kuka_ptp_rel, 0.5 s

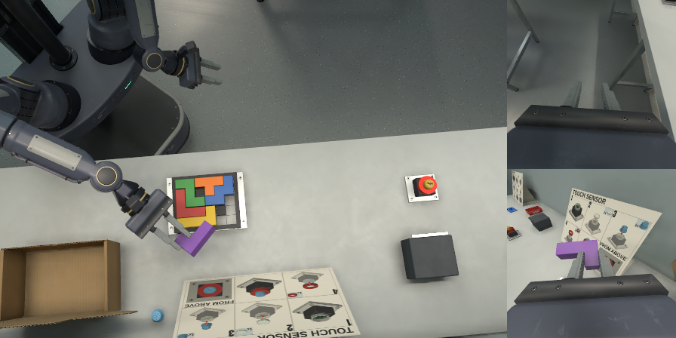R joints -11 25 -6 92 70 -15 93, 686 -224 250, 93 -5 -37, -2 -100 7, 26. L joints -23 23 2 130 89 -62 134, 438 218 80, 57 51 -65, 67 -74 0, 37. Torso joints 406. Base. Camera 877 -195 1309, -14 19 -97, 81 59 0

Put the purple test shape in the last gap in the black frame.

R: PTP_REL {A1 2.81, A2 6.47, A3 -0.50, A4 -2.57, A5 -7.99, A6 18.30, A7 -1.66}
R: GRIP(0.5)
L: PTP_REL {A1 0.70, A2 -1.25, A3 -0.55, A4 1.22, A5 -0.95, A6 0.75, A7 -0.02}
